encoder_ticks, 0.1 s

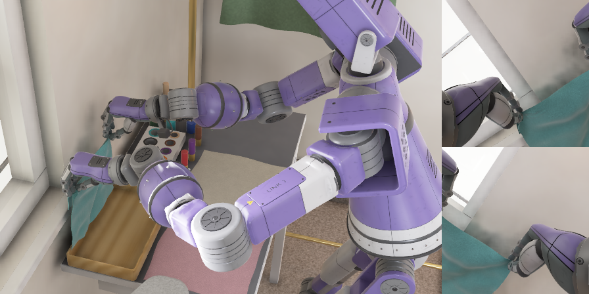R joints 60 8 -48 92 -14 -70 51, 629 10 228, 50 0 -87, 87 0 50, 0, tips 16 34 124, 21 49 125, 4 47 125, -13 47 121. L joints 88 53 -86 103 8 -50 83, 629 212 229, 50 0 -87, -87 0 -50, 0, tips 18 -37 124, 22 -50 126, 4 -45 124, -13 -47 122. Torso joints 494. Base. Camera 63 1243 1281, 17 -76 -63, -97 -25 4
2729,2136,1507,3092,1894,1249,2634,0,16,34,124,21,49,125,4,47,125,-13,47,121,3046,2654,1066,3216,2143,1479,2987,0,18,-37,124,22,-50,126,4,-45,124,-13,-47,122,494,0,0,2048

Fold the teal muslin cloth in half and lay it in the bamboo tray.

2723,2136,1506,3080,1887,1264,2640,0,17,47,120,20,40,121,4,42,123,-13,47,121,3034,2648,1067,3204,2128,1487,2995,0,17,-49,119,20,-41,122,5,-42,123,-13,-47,122,494,0,0,2048
